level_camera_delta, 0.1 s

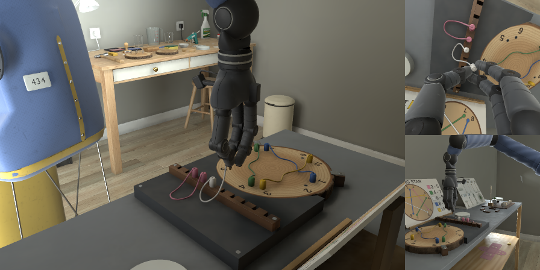R 58 303 634, 1 100 5, 57 -5 82, 0, tips 0 -12 174, 15 14 178, -15 -2 174. Camera 397, 0 38 93, 100 1 0

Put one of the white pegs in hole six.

R515483549502499499500t500520489i500480491m500490494
